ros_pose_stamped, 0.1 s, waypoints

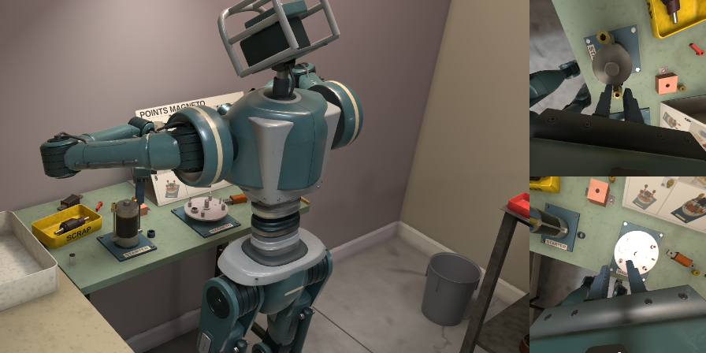R 358 -46 1008, 25 15 -96, 51 -86 0, 30. L 390 156 969, 0 0 -100, 91 -41 0, 20. Base. Camera -1000 973 1891, 65 -61 -46, -64 -76 11
right_pose: {position: {x: 0.3584, y: -0.0457, z: 1.0080}, orientation: {x: -0.953, y: -0.264, z: -0.144, w: 0.038}}
right_gripper: {position: 0.0300}
left_pose: {position: {x: 0.3902, y: 0.1557, z: 0.9695}, orientation: {x: 0.838, y: 0.545, z: -0.002, w: 0.001}}
left_gripper: {position: 0.0204}
base: {forward: 0.0000, left: 0.0000, turn_left: 0.000}

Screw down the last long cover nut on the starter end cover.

right_pose: {position: {x: 0.3583, y: -0.0457, z: 1.0079}, orientation: {x: -0.953, y: -0.264, z: -0.144, w: 0.038}}
left_pose: {position: {x: 0.3903, y: 0.1557, z: 0.9693}, orientation: {x: 0.840, y: 0.543, z: -0.002, w: 0.000}}
left_gripper: {position: 0.0004}
base: {forward: -0.0001, left: 0.0000, turn_left: 0.000}
